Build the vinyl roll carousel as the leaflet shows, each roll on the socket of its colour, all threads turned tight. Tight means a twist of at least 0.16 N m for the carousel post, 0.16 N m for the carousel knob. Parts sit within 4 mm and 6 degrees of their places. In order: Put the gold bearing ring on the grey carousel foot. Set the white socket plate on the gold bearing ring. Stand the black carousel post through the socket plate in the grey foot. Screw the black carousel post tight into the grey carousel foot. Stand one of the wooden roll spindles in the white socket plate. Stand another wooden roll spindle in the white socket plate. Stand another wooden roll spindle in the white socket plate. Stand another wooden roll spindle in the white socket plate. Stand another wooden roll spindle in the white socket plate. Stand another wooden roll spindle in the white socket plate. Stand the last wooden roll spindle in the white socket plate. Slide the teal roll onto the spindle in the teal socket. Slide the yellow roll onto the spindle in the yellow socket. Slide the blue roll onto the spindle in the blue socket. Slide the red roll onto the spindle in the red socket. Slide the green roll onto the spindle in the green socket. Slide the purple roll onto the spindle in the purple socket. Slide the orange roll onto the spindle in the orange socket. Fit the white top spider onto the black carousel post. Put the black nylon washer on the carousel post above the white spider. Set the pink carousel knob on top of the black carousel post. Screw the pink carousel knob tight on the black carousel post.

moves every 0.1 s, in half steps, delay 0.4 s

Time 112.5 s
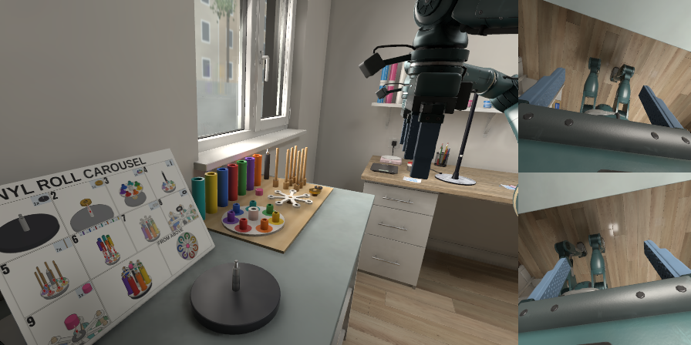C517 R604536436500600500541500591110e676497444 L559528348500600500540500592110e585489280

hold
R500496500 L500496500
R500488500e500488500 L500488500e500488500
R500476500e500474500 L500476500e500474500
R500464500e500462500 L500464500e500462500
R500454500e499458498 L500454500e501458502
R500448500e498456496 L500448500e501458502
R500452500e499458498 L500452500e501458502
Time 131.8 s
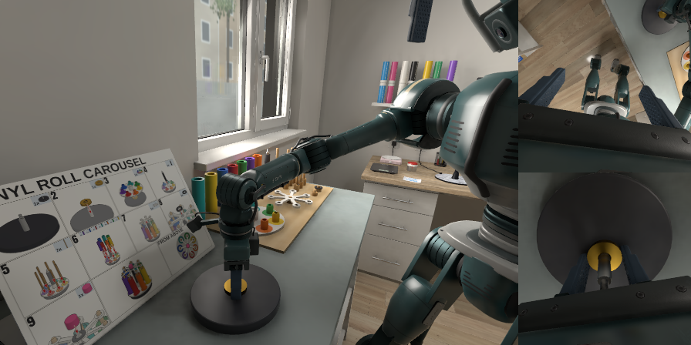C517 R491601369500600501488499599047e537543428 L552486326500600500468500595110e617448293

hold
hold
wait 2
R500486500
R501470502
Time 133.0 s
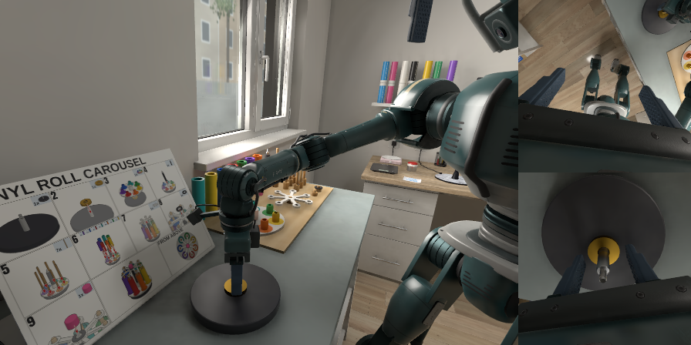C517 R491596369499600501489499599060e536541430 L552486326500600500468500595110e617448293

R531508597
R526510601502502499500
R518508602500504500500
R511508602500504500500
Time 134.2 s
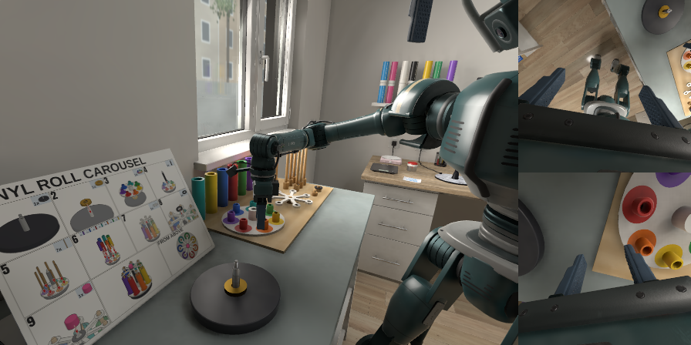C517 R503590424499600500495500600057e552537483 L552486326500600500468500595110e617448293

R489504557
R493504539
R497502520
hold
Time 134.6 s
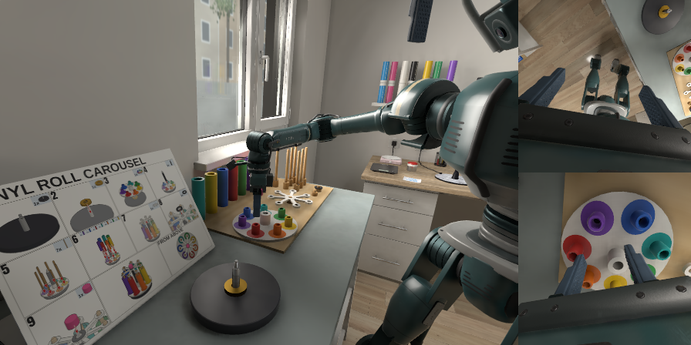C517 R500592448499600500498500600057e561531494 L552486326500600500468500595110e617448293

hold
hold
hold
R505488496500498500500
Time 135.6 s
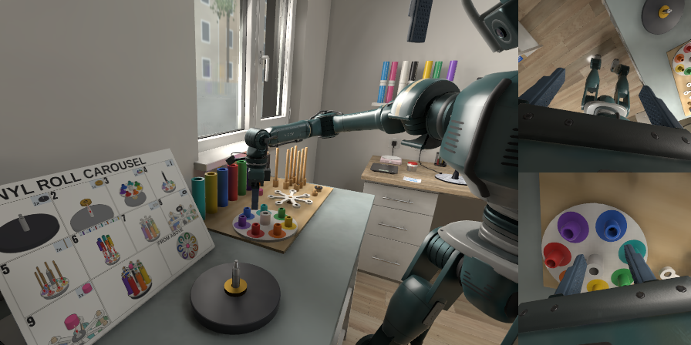C517 R501590453499600501497499600057e563529496 L552486326500600500468500595110e617448293

hold
hold
hold
R499512498
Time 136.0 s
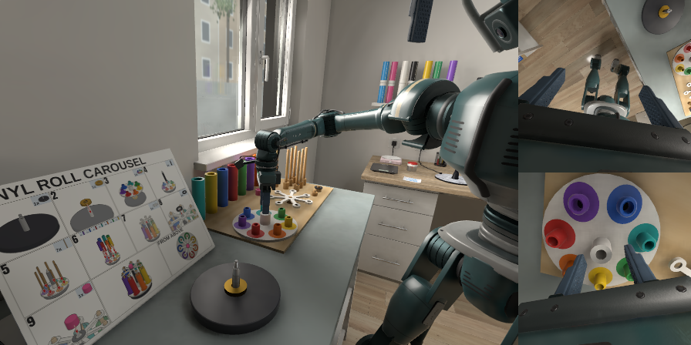C517 R509593448500600501489499599057e565528498 L552486326500600500468500595110e617448293

R498524494
R498534494498498501500
R497538497
R500534500
R500524500
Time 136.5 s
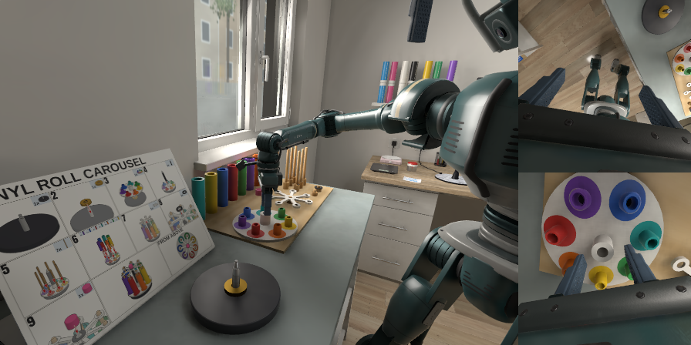C517 R509594448500600500489500599057e565529497 L552486326500600500468500595110e617448293

R500512500
hold
hold
R500500500500500500465
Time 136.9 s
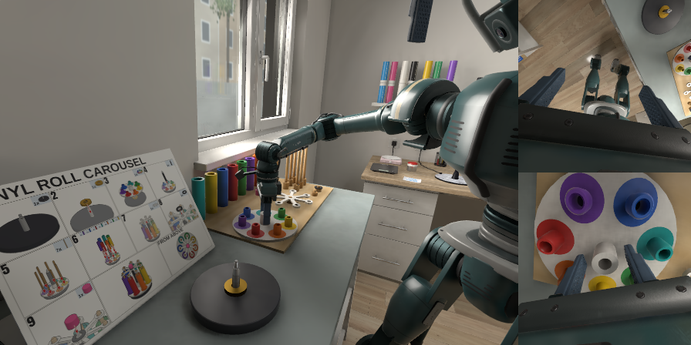C517 R508601447500600500488500599057e564532496 L552486326500600500468500595110e617448293

hold
hold
hold
hold
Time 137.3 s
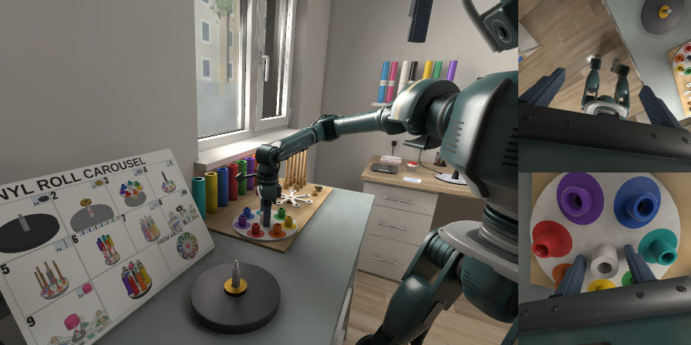C517 R508602447500600500488500599055e564532496 L552486326500600500468500595110e617448293

hold
hold
hold
R500494500
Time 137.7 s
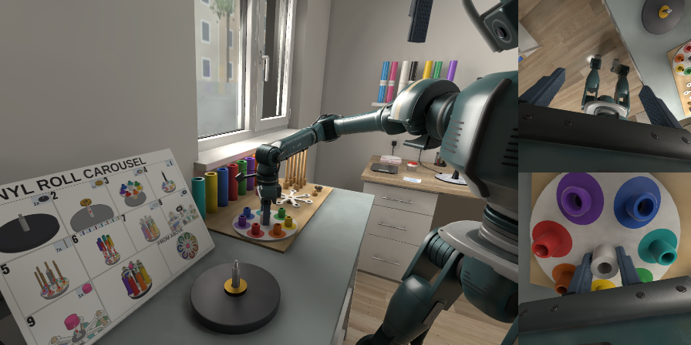C517 R508602447500600500488500599034e564532496 L552486326500600500468500595110e617448293

R499484498
R495464487500502500500
R494446472501504502500
R489436446501506502500
R483438423500508500500
R479446408500510500500
R477456402500510500500
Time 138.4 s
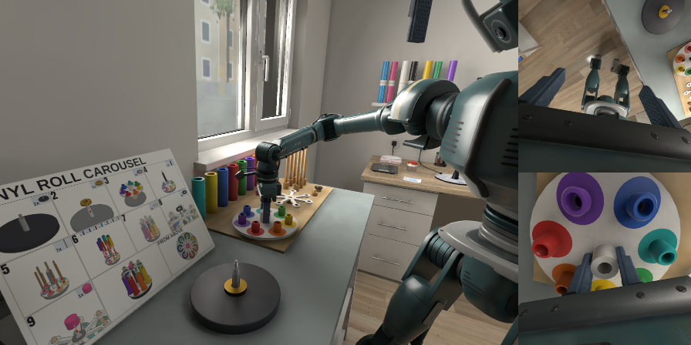C517 R508599446500600500488500599034e564531496 L552486326500600500468500595110e617448293

R477464400500510500500
R478468399500510500500
R478470397498510501500
R478472397498510501500
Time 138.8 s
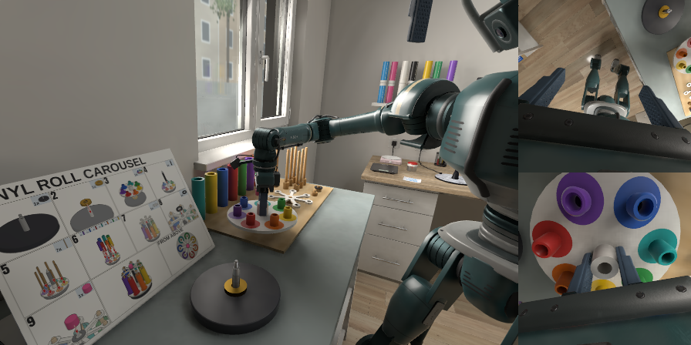C517 R505587432499600500494500600034e555534488 L552486326500600500468500595110e617448293

R478476397498510501500
R477478396500512500500
R476480394500512500500
R477486396500510500500
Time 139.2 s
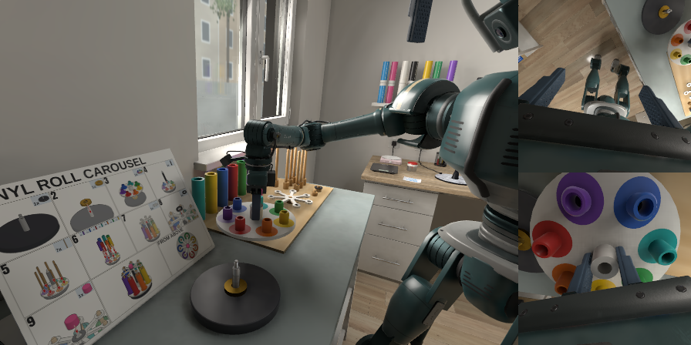C517 R500580410499600501502499600034e544537471 L552486326500600500468500595110e617448293

R479496406499508503500
R482506419499508503500
R487516445498506501500
R494520470
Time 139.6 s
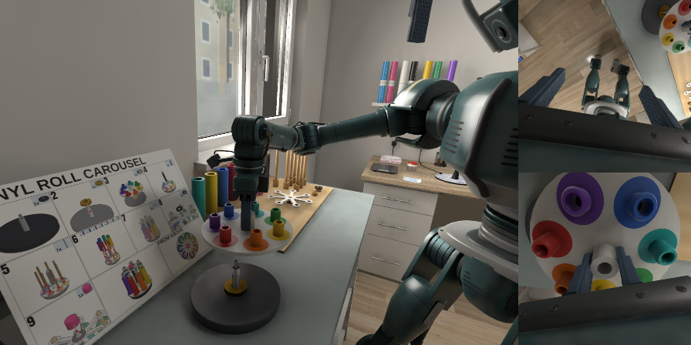C517 R494575385500600501512499599034e534534444 L552486326500600500468500595110e617448293

R497514491
hold
hold
hold
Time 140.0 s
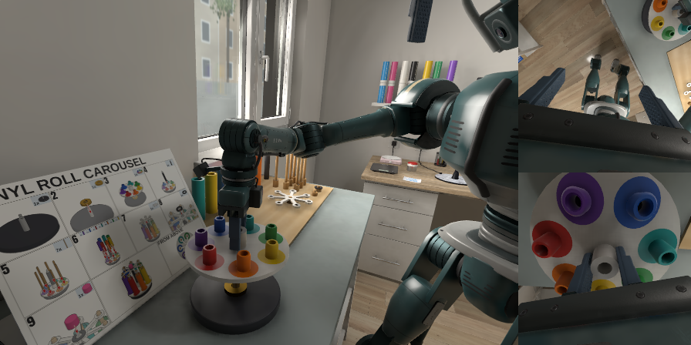C517 R491576370499600501517500599034e533533432 L552486326500600500468500595110e617448293

R500512500
R500524500
R501528502502500499500
R501522502
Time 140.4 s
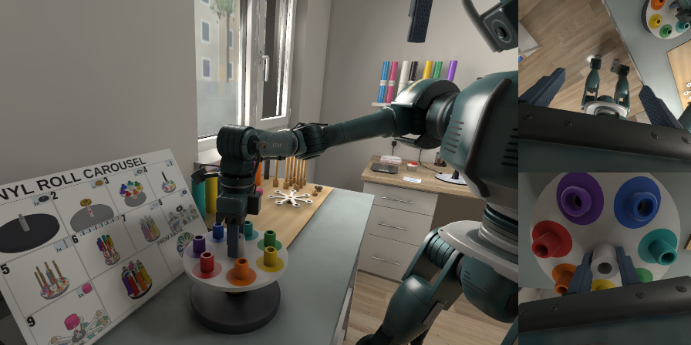C517 R491578369499600500517500599034e534534431 L552486326500600500468500595110e617448293

R500512500
R500502500
hold
hold
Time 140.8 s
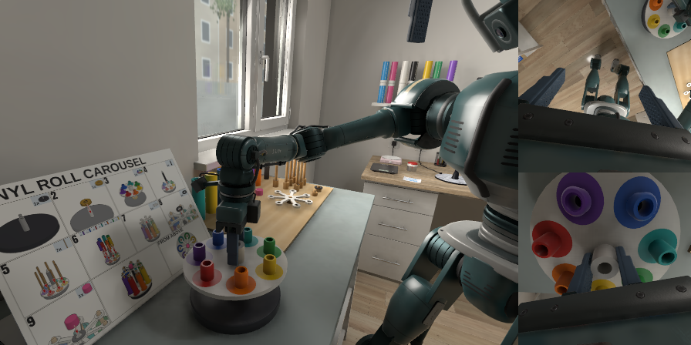C517 R491583369499600501517499599034e534535431 L552486326500600500468500595110e617448293

hold
R499502498498502501500
R499506498
R500510500
R500508500
R500506500
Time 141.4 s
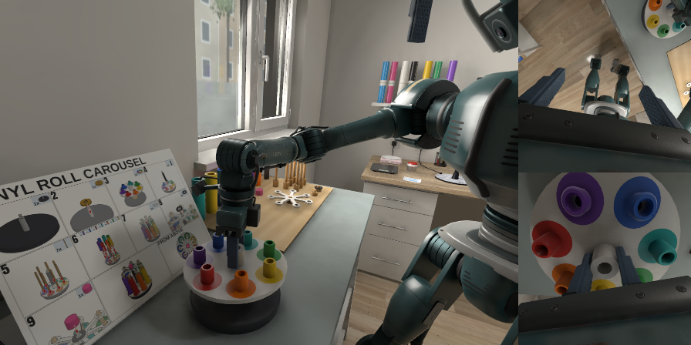C517 R491585369499600500517500599034e535536430 L552486326500600500468500595110e617448293

hold
hold
hold
R500508500
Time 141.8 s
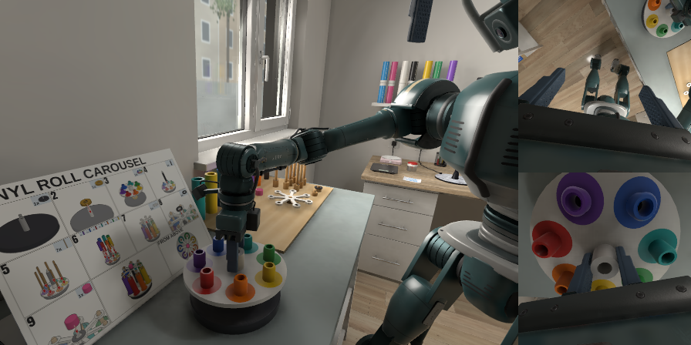C517 R491587369499600500518500598034e535537430 L552486326500600500468500595110e617448293

R500520500
R500532500
R500534500
R500530500
R500520500
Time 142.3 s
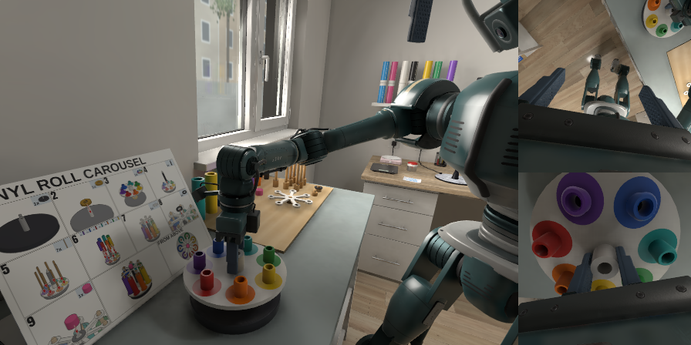C517 R491588369499600500517500598034e535537430 L552486326500600500468500595110e617448293

R500510500
hold
hold
R500500500500500500514
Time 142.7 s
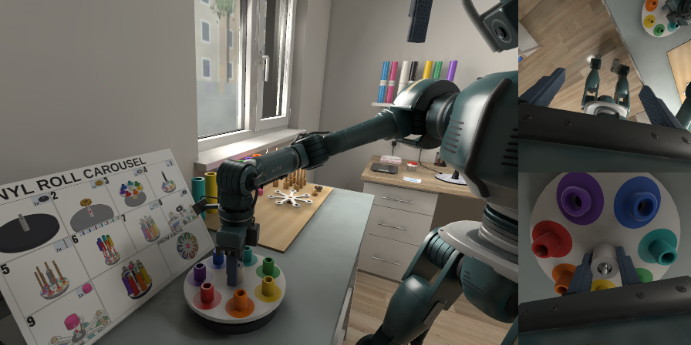C517 R491595369499600500517500598034e536540430 L552486326500600500468500595110e617448293

hold
hold
hold
hold
hold
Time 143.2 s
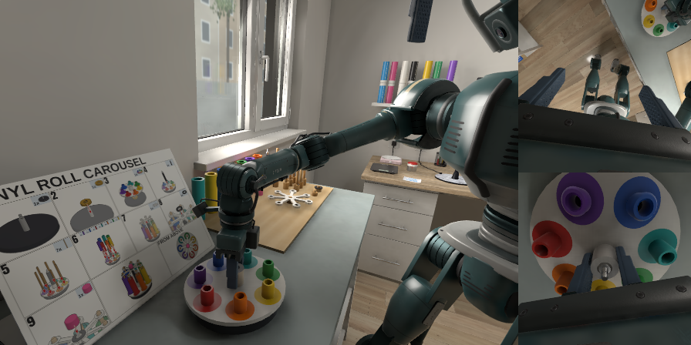C517 R491596369499600500517500598035e536541430 L552486326500600500468500595110e617448293

R500488500e502502499
R501470502
R502446510501502502500
R503428525501504504500
R503424550501510504500
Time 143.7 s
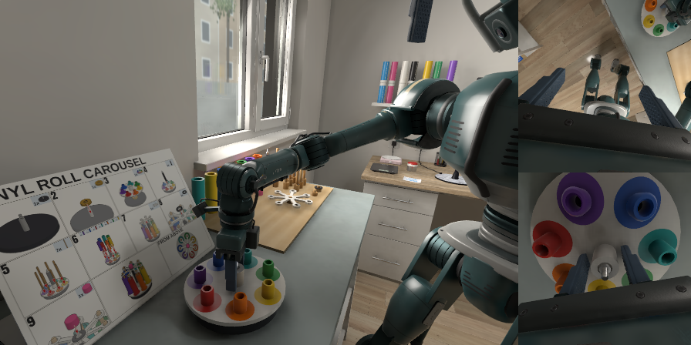C517 R491596369499600500517500598048e536541430 L552486326500600500468500595110e617448293

R506430575501516504500
R505446592502520506500
R506460600503520508500
R505470607503522508500
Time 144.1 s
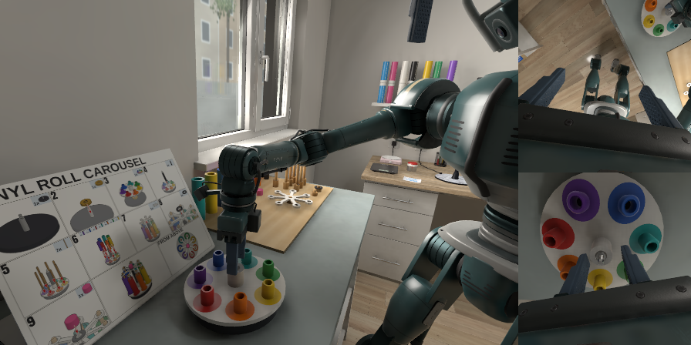C517 R491586371497600500519500598048e535538433 L552486326500600500468500595110e617448293

R503478609503524508500e526498589
R503486609505524507500e532500584
R504490611505522509500
R504492611505522509500
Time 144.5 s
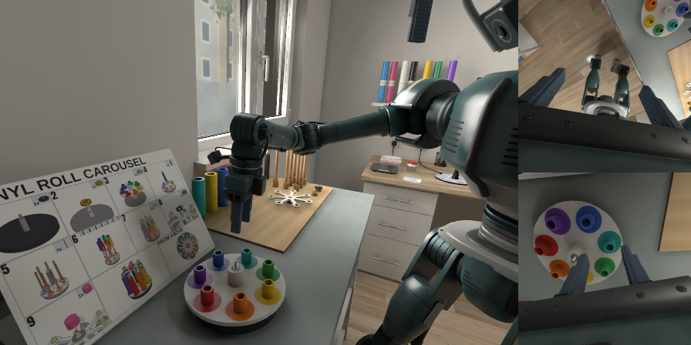C517 R492574390493600502532500595048e536535451 L552486326500600500468500595110e617448293

R504496611506524506500
R503496609506524506500
R504496611506522506500
R504496611505522507500
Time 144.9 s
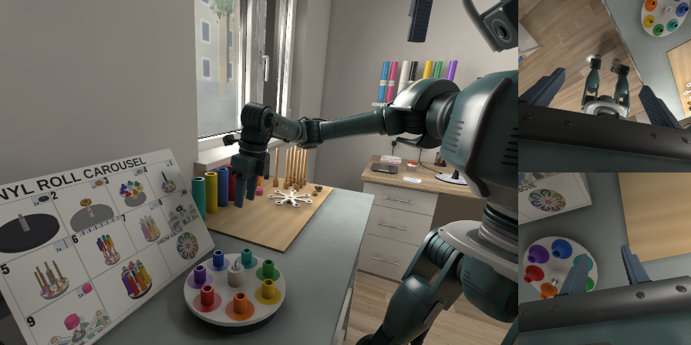C517 R493570413487599506548501588048e542534470 L552486326500600500468500595110e617448293

R504496611506524506500
R505496613506524506500
R506496611506522506500
R507496612508522505500
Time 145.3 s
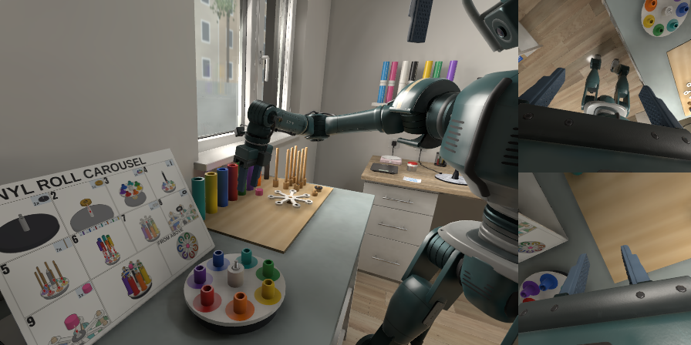C517 R494569437483598513562501578048e552530486 L552486326500600500468500595110e617448293

R507496612508524505500
R509496612508524505500
R508496610508522505500
R509496612508522505500
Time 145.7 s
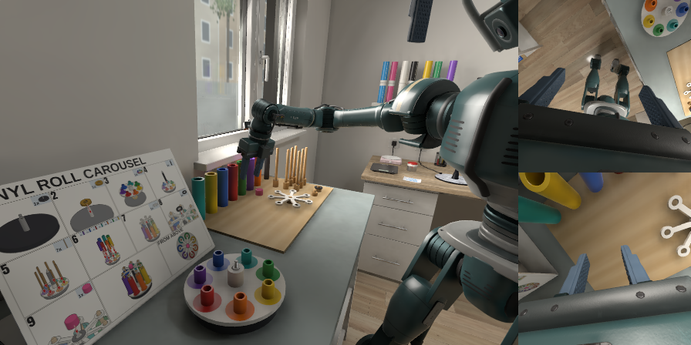C517 R495568461481596520575501566048e564524498 L552486326500600500468500595110e617448293

R511496613508524504500
R513496612510524503500
R512494610510522503500
R513494612510522503500
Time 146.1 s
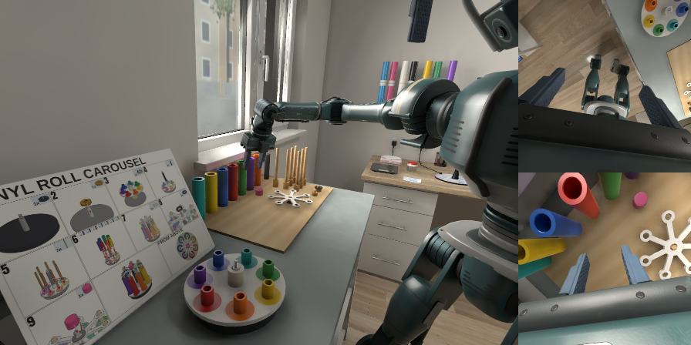C517 R496568486482594528585501553048e573517504 L552486326500600500468500595110e617448293

R515496612510524503500
R517496611510524503500
R519496610510522503500
R522494609510522503500
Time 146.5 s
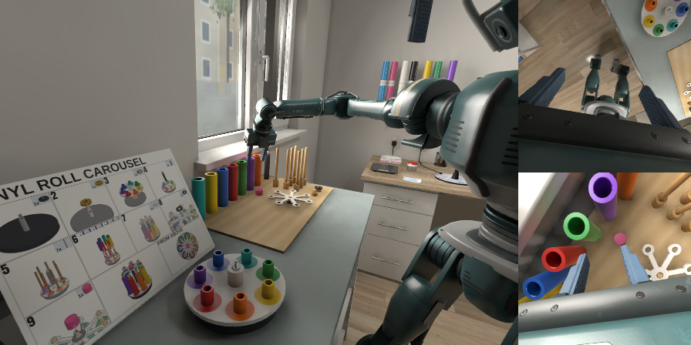C517 R499567510485592537593500537048e580512508 L552486326500600500468500595110e617448293

R525494610510524503500
R526496608509524501500
R530496606511522500500
R529496598511520500500
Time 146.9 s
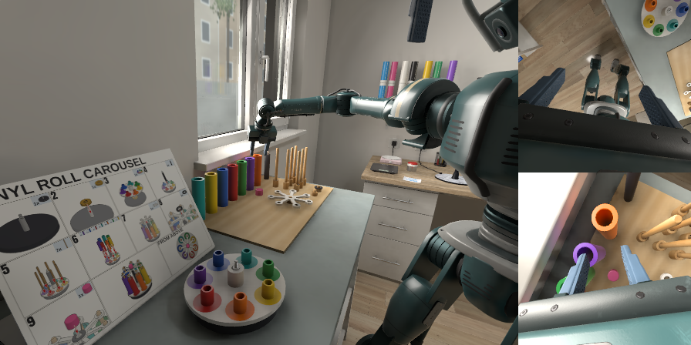C517 R502566534491589545598500521048e582510508 L552486326500600500468500595110e617448293

R529496585508518499500
R522498562506514500500
R516498539504508501500
R507498519
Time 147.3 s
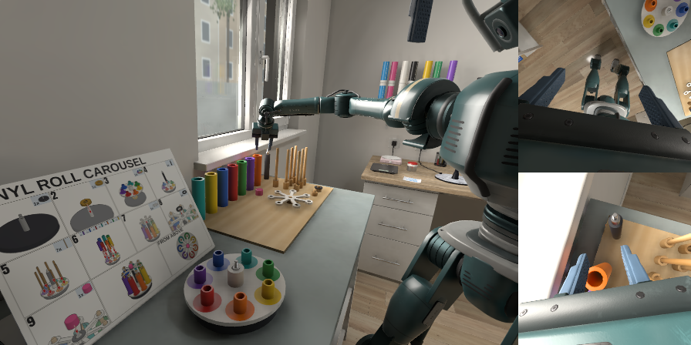C517 R508565557498586552600500503048e581511508 L552486326500600500468500595110e617448293

R501500504500502500500
hold
hold
R499514504502498499500
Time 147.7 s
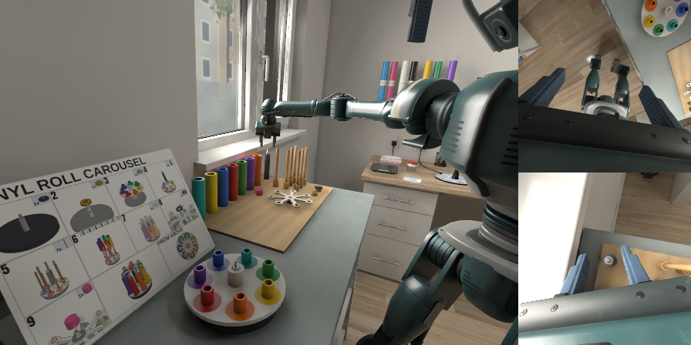C517 R513565572504583555600500492048e578514507 L552486326500600500468500595110e617448293

R499530509
R500544506501498497500
R499552503
R500556500
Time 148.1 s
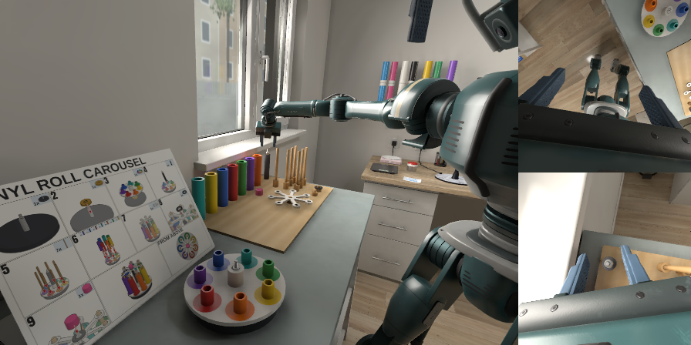C517 R513565572505583555600500491048e577515506 L552486326500600500468500595110e617448293

R500554500
R500544500
R500532500
R502516499
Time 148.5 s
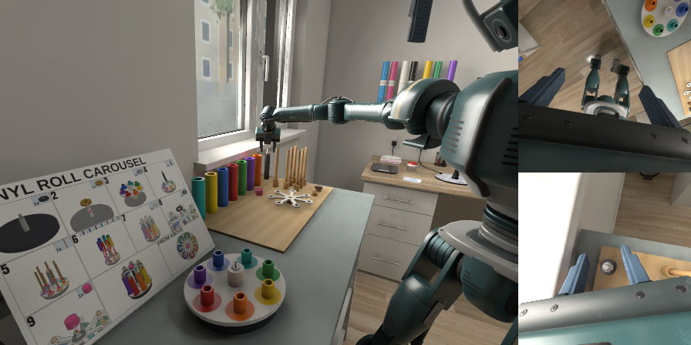C517 R513573573505583556600499493048e575518505 L552486326500600500468500595110e617448293

hold
hold
R498500501500500500466
hold
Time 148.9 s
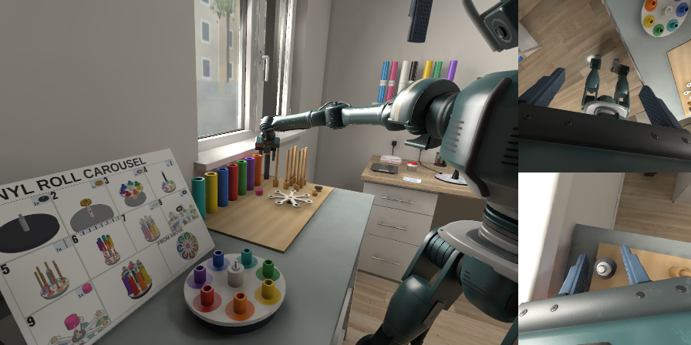C517 R513583573505583556600499493048e573521504 L552486326500600500468500595110e617448293

R500500500
hold
hold
hold
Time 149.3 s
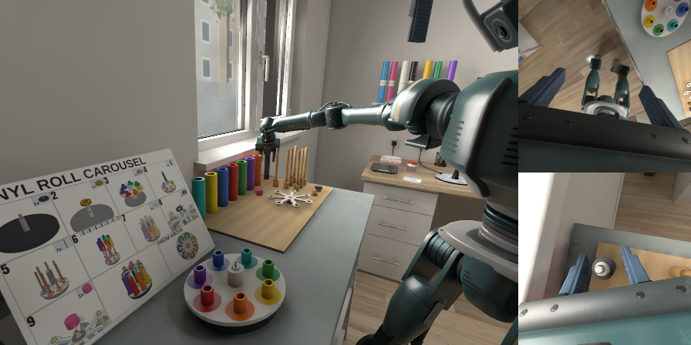C517 R513584573505583556600499493042e573522504 L552486326500600500468500595110e617448293

hold
hold
R500492500
R500482500
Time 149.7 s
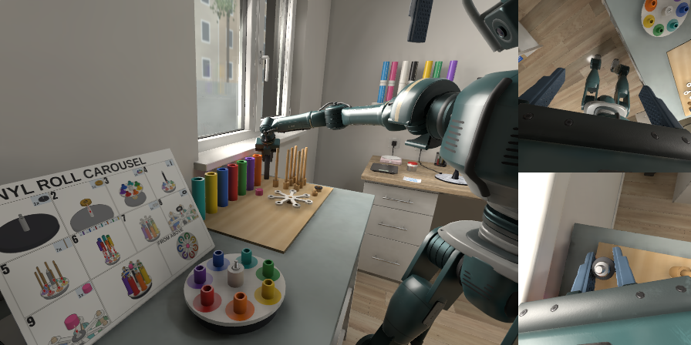C517 R513584573505583556600499493025e573522504 L552486326500600500468500595110e617448293

R500472500
R499462498
R502442487500496500500
R502422471500492500500
R504422447500486500500
R504432422500482500500e563438520
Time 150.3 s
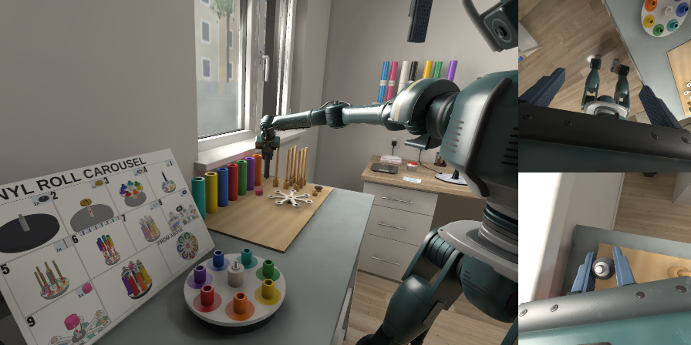C517 R513581573505583556600499493025e574520504 L552486326500600500468500595110e617448293

R501452404500478500500
R498466394498474501500
R493480392497472499500
R488486390499472498500
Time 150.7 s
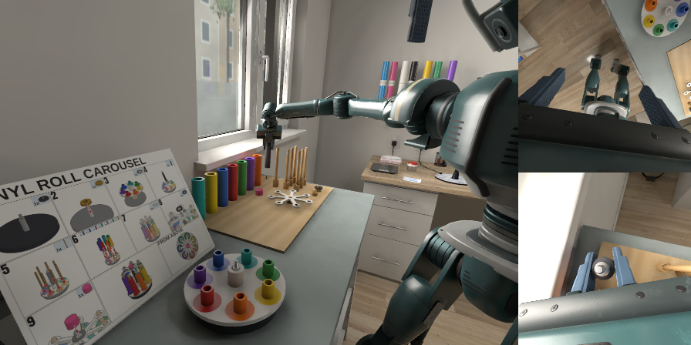C517 R514564565500582557600499501025e586507509 L552486326500600500468500595110e617447293

R483492389500474500500
R481496390500474500500
R479500389498472501500
R479502389497472499500
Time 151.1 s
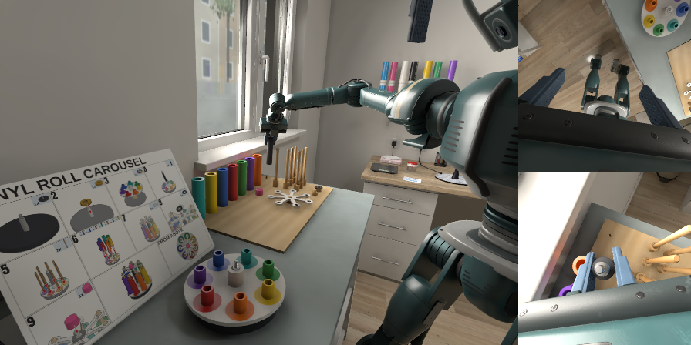C517 R513557543490582556598499520025e594499510 L552486326500600500468500595110e617447293

R477502389499472498500
R476504387500472500500
R475504390500472500500
R476502392498472501500
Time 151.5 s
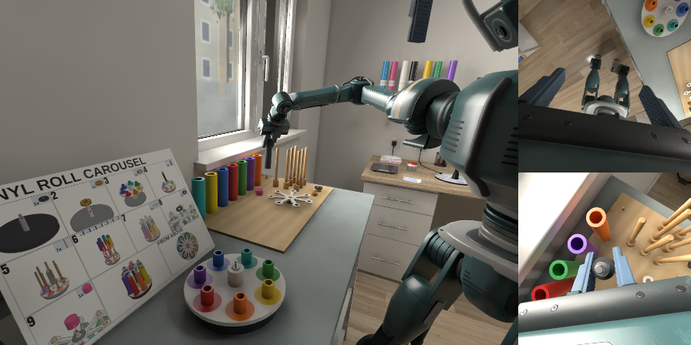C517 R510556522480582553593499536025e594499510 L552486326500600500468500595110e617447293

R475502390498472501500
R473502391500474500500
R473502391500474500500
R474502388500472500500
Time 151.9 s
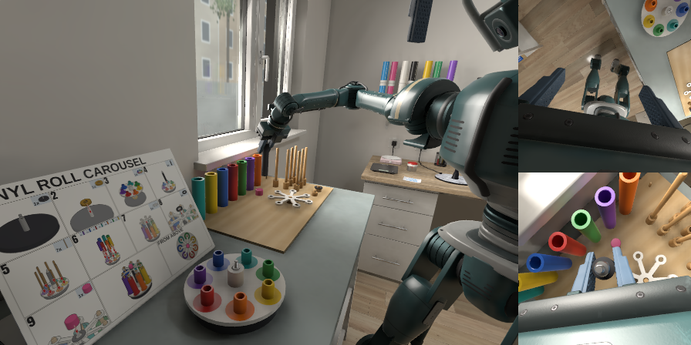C517 R505557499469582548584499555025e587504510 L552486326500600500468500595110e617447293

R474500388500472500500e438548463
R475502390500472500500e437542455
R475502390500472500500
R477504389498472501500
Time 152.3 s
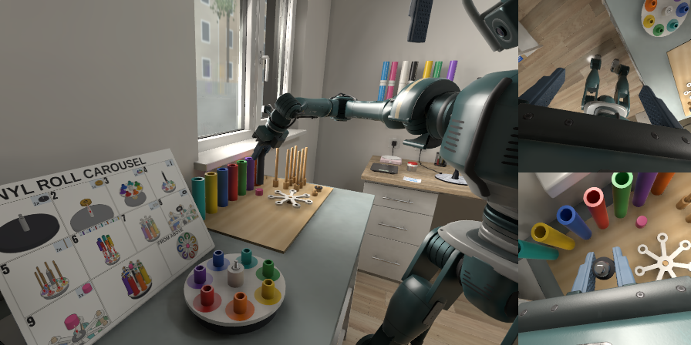C517 R500557475460582541571499571025e575516505 L552486326500600500468500595110e617447293

R477502389498472501500
R477500389500474500500
R479502389500474500500
R481502388500472500500
